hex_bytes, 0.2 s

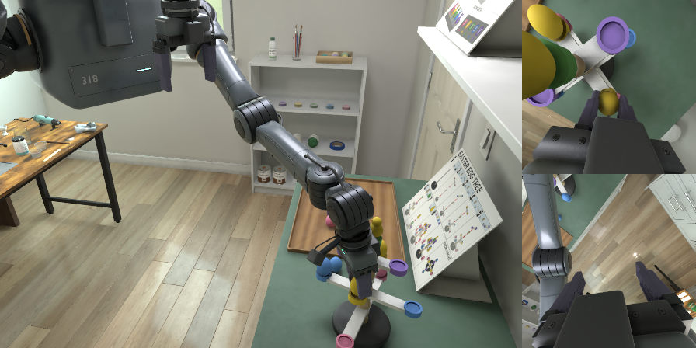R -152 215 802, 0 100 0, -76 0 -65, 94. L 203 611 620, 21 98 5, 22 0 -98, 35. Base. Camera 816, -1 48 88, 100 1 0

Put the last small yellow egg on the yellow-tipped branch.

8008008008008008000007FE7FA841800800800C63800800800
